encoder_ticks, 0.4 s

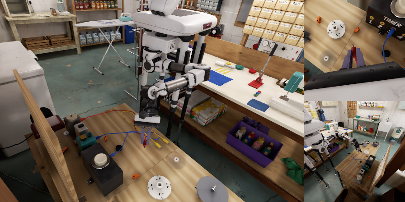R joints -92 101 88 111 105 70 -58, 708 333 112, 42 29 -86, 56 -83 0, 13. Torso joints 614. Base. Camera 1139 639 710, -68 -46 -58, -61 79 9
999,3194,3055,3316,3246,2843,1386,13,614,0,0,2048

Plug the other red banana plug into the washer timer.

1013,3151,3049,3234,3177,2769,1675,0,614,0,0,2048
